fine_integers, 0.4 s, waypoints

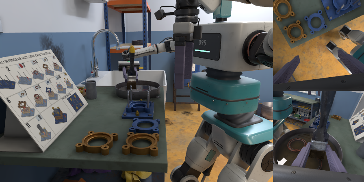R 328 -398 71, 15 90 -41, 99 -15 3, 50. L 320 163 186, 1 0 -100, -65 -76 -1, 128. Base. Camera 648 726 331, -28 -92 -27, -95 30 -2
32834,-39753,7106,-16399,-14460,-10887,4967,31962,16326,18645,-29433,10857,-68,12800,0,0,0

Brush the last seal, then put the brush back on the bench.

29591,-40071,7106,-16701,-13972,-10187,3980,31977,16322,18651,-29436,10857,-60,12800,1,-4,-2
